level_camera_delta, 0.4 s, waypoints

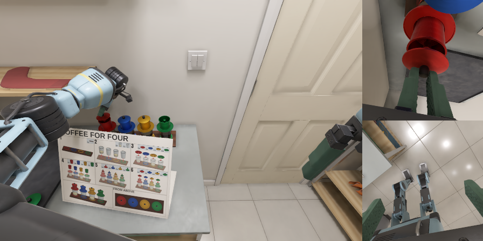R 254 205 101, 0 100 0, 92 0 -39, 110. L -383 427 568, -57 82 -2, 3 0 -100, 12. Base. Head 15 40. Camera 619, 0 64 77, 100 0 0

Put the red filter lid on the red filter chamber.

R500500500 L498516500500500500488 B500500500 E499500
